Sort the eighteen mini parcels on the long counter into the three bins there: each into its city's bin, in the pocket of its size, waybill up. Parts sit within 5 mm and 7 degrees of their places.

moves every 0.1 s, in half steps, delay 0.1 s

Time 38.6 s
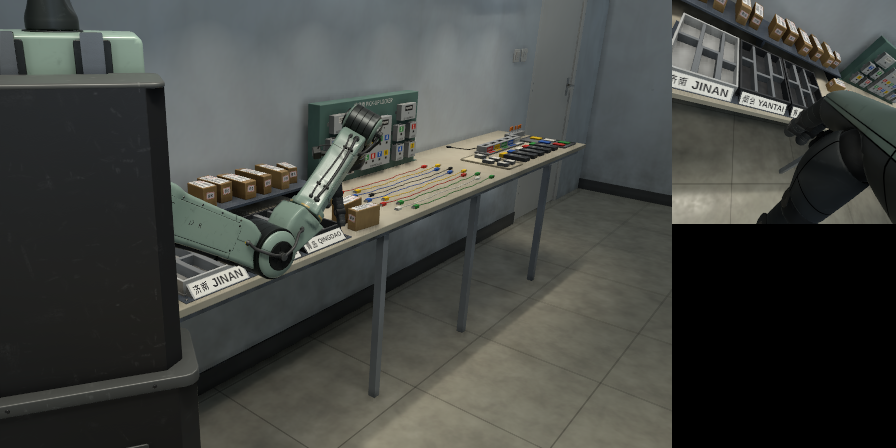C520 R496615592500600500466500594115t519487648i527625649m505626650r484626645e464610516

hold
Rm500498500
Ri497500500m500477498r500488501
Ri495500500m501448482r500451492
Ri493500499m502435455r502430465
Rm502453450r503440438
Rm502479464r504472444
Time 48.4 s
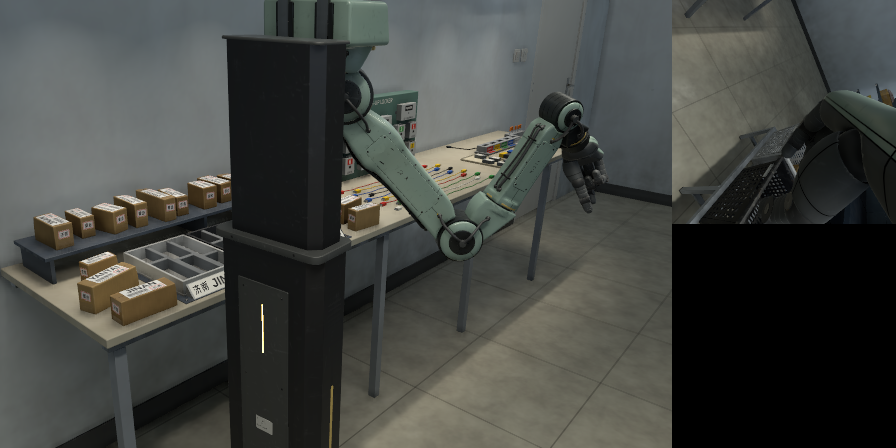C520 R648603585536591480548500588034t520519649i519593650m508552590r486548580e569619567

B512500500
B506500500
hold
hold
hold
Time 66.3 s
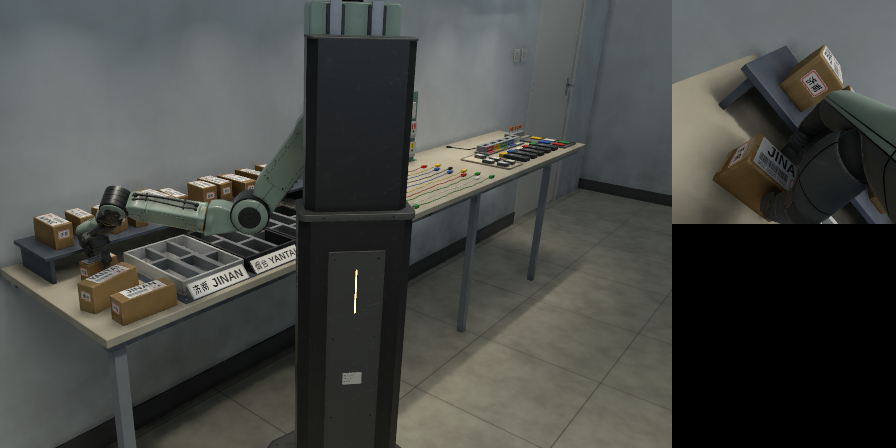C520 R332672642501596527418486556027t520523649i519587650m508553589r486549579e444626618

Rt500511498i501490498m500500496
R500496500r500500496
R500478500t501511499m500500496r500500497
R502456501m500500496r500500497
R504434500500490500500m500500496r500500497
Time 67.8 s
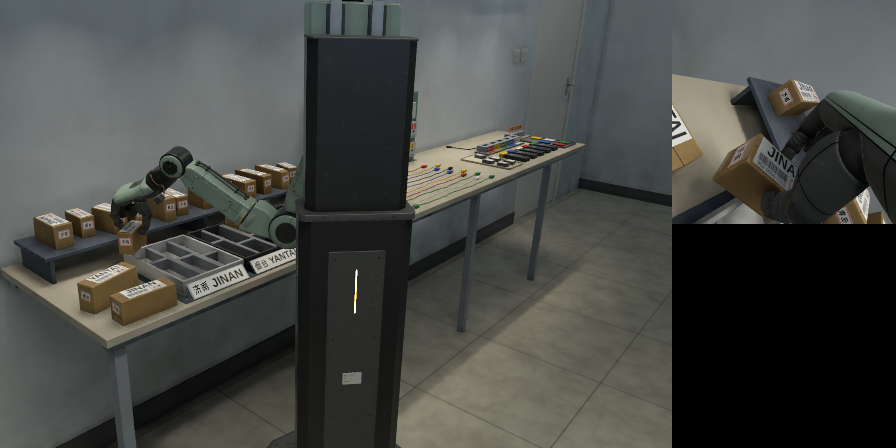C520 R358650648487595527401485505025t520525648i520585650m508554576r486551568e471639625

R585508520503464499500
R585508520503464499500
R585508520501464498500
R584508522501464498500
R584508522501462498500
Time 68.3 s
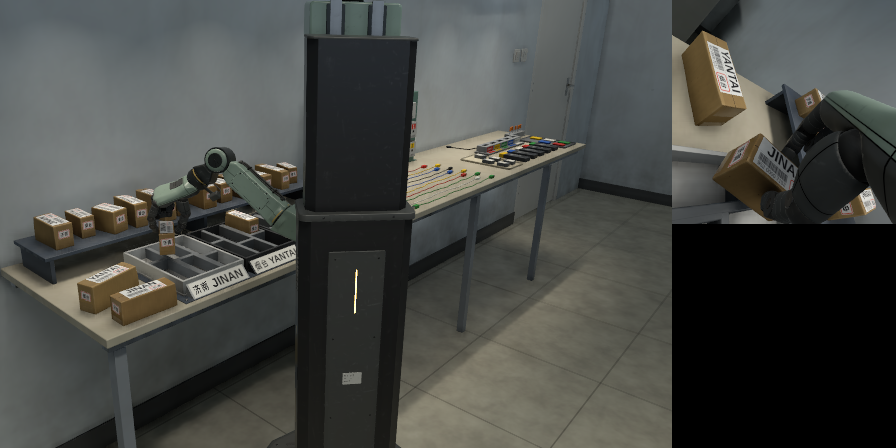C520 R384651653477595522407485467025t520525648i520585650m508554576r486551568e493643625

R583508519501462498500
R583508519501464498500
R584508522501464498500
R582510521501464498500
R572512519501468498500
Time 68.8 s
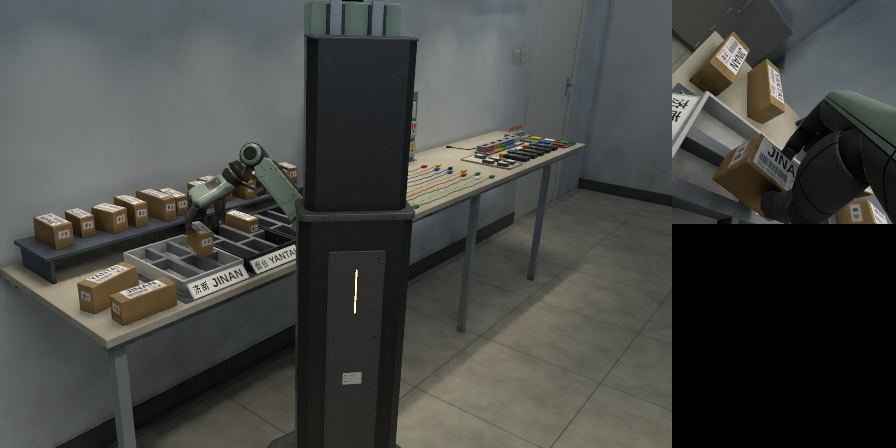C520 R406653658469594515425485436025t520525648i520585650m508554576r486551568e500644623

R560512517501474498500
R539516511499484497500
R518518505
R506512500
hold
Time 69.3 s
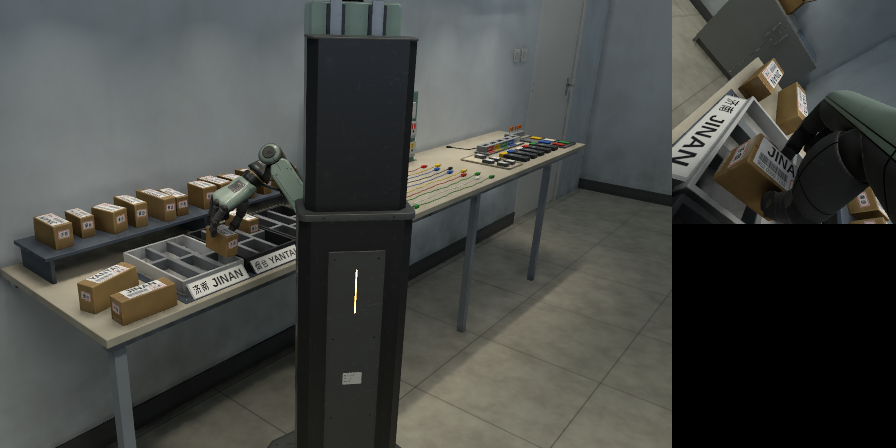C520 R417656660467594509436485424025t520525648i520585650m508554576r486551568e501644622

R500500500501500498500
hold
hold
R499508504501498498500
R496516505501498496500
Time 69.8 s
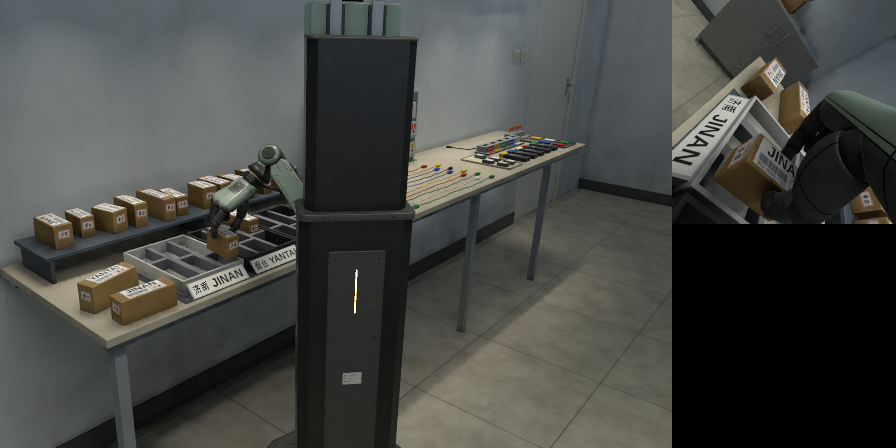C520 R418657660468594510436486424025t520525648i520585650m508554576r486551568e501644622

R497518501
R501518498
R503518497
R505518498
R502526501497500497500
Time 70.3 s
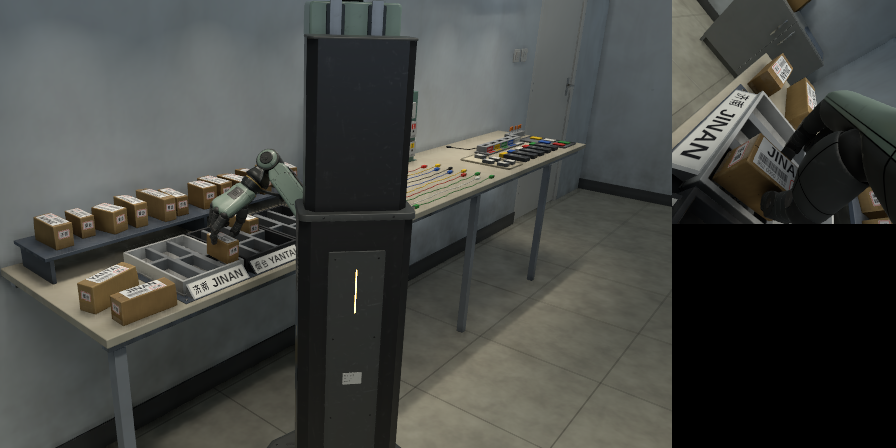C520 R417662661469595510437487424025t520525648i520585650m508554576r486551568e501644621

R496534505494500493500
R492534505493500491500
R494528504494500493500
R497516503497500497500
hold
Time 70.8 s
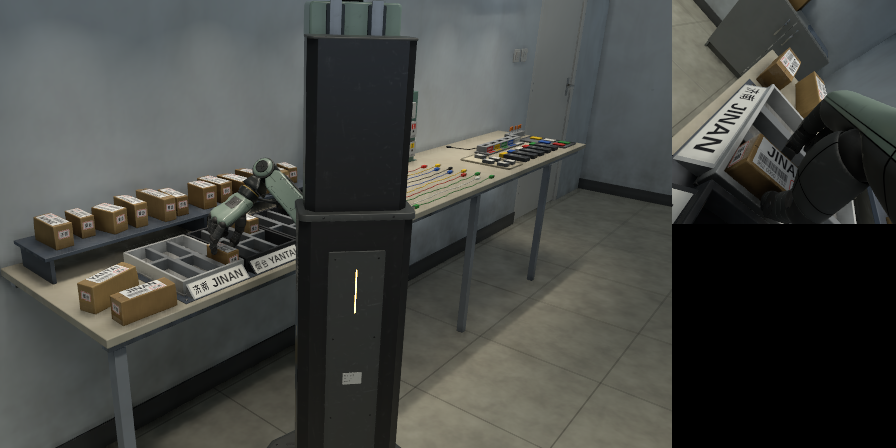C520 R417670661474596505436487424025t520525648i520585650m508554576r486551568e500644623

hold
hold
R500500500t500507499i501493499
Rt500502500i500498500
R500498500t500499500i500501500
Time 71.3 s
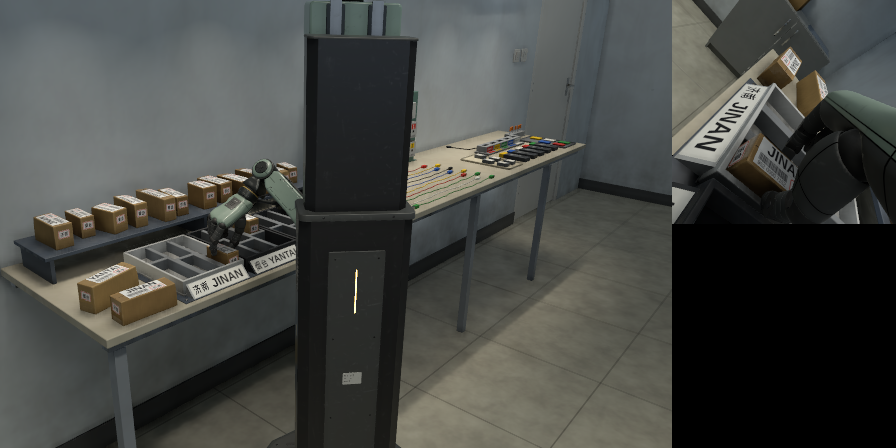C520 R417670661475597505436487424025t520525648i520585650m508554576r486551568e500644623

R500496500
R500480500t500499500i500501500
R497462497500502500500
R492460486501510498500t500497500i500503500
R488466476499518497500t500494500i500507500m500499504r500499503
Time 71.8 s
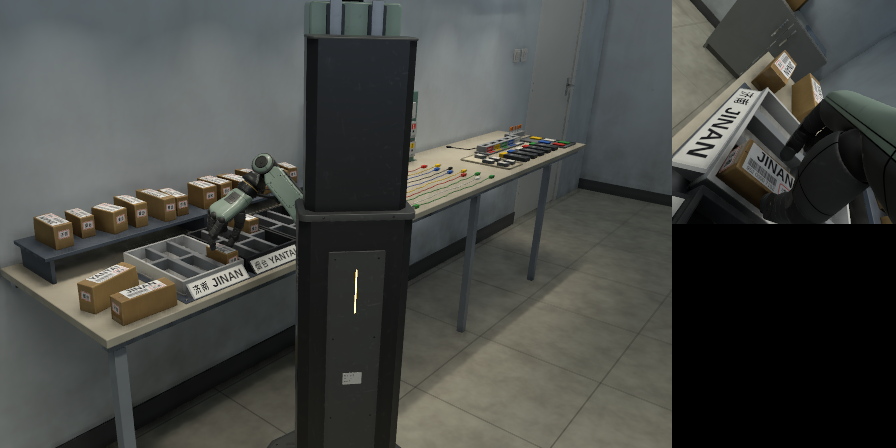C520 R416665661475597506435487425028t520523649i519587650m508554576r486551568e499644624

R480474464497526497500t500491500i500510500m500500507r500499506
R473482453498534495500i500508500m500500507r500499506
R469488447498536495500i500505500m500500507r500499507
R469494443497536497500m500499506r500499506
R467498442497538497500m500499505r500499505
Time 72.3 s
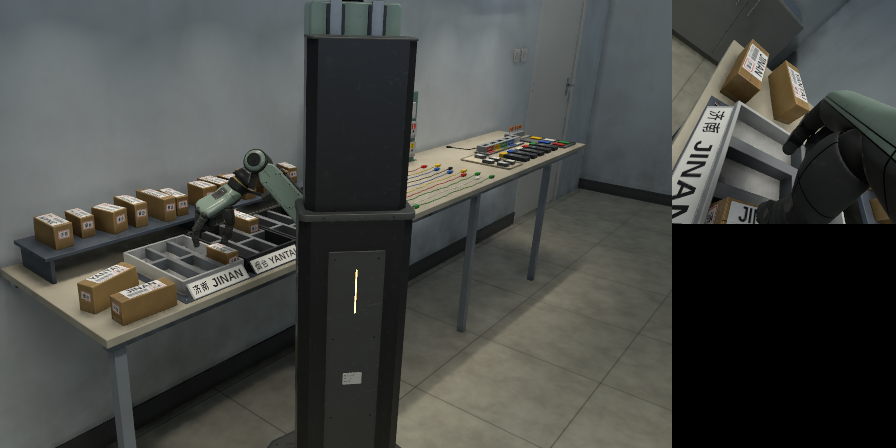C520 R409659649482598510415490447042t520514649i519598650m508553585r487549576e504644619

R466502444497538497500
R466502444496538499500
R469502443494536498500m499500501
R468502445494536498500
R466502444494538498500m500500501
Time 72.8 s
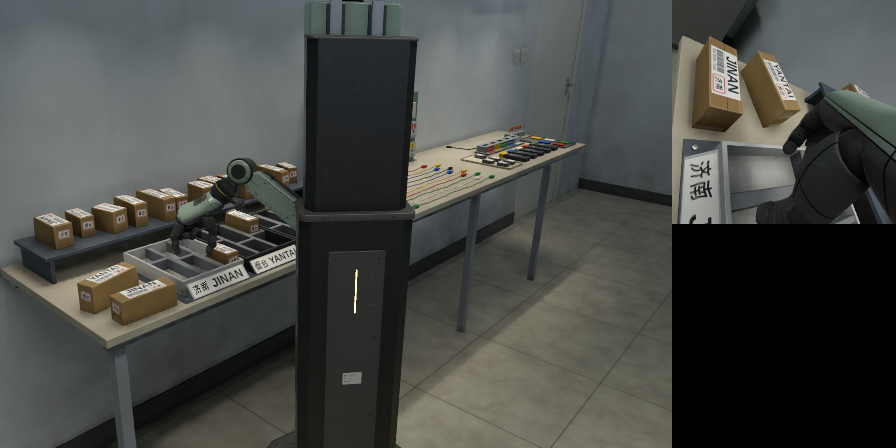C520 R401660634491599511402493481042t520514649i519598650m508552589r487549579e509643619

R466502444494538498500
R468502445494536498500
R468502445494536498500
R468502445494536498500
R468502445494538500500
